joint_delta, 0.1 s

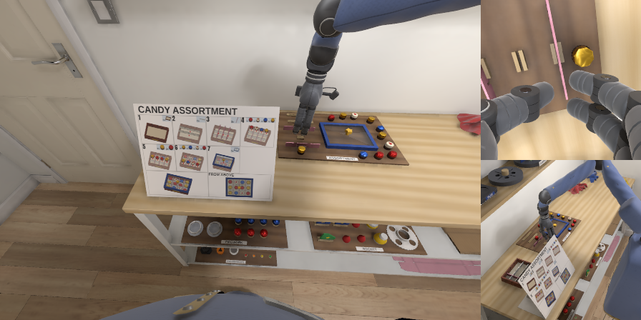R joints 124 30 -126 106 -65 28 -5, 729 -161 102, -10 2 -99, -97 22 10, 13, tips 0 -18 176, 15 18 178, -15 17 178. Torso joints 520. Base. Camera 135 4 554, 66 8 -74, 11 -99 0

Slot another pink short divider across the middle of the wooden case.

R510524472509494490382501t500499500i500500500 T501 B500500500
